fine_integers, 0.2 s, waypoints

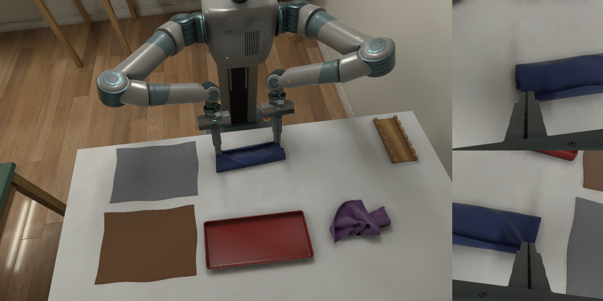R 519 -159 904, 47 0 -88, 8 -100 4, 2. L 496 98 904, 47 -1 -88, 8 -100 5, 2. Base. Camera 1136 -133 1934, -51 1 -86, 11 99 -6
51926,-15866,90421,30269,1393,7542,166,49641,9794,90354,30179,1335,7516,172,0,0,0

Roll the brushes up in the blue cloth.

51969,-15925,90396,30228,1392,7527,0,49650,9838,90353,30208,1338,7522,0,4,-13,-5
